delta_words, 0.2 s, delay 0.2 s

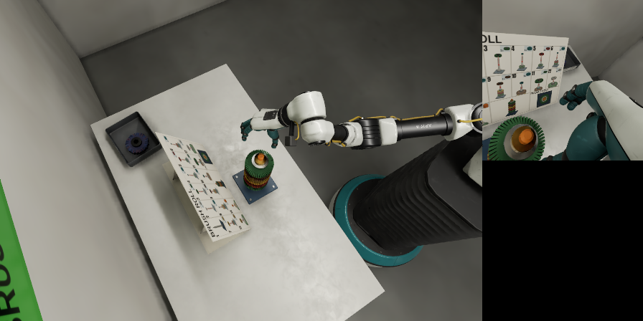R 78 817 391, -4 99 -13, -95 0 33, 80, tips 15 -1 125, 23 94 126, 6 94 125, -10 40 63, -22 39 58. Base. Camera 1145, 2 93 37, 100 -2 0

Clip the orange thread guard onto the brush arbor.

R left 12 up 14 away 50 tipnear 7 cw 1 tipleft 2 open 1t500500500i500500500m500500500r500500503l500500501 B500500500
